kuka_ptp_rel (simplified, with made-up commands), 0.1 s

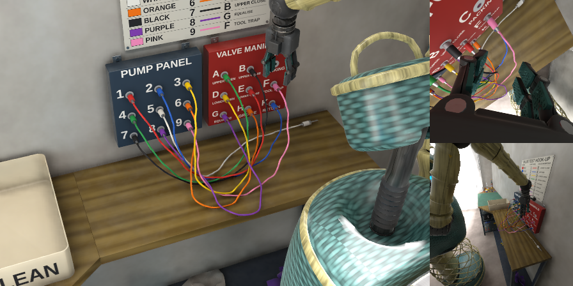R joints 157 15 7 104 -25 -53 82, 725 -286 1109, 6 -6 -100, -92 -39 -3, 56. Torso joints 588. Base. Camera -369 601 2007, 65 -40 -64, -52 -86 1

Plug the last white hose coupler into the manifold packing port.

PTP_REL {A1 -0.93, A2 0.37, A3 -1.80, A4 -0.16, A5 0.45, A6 1.10, A7 0.99}
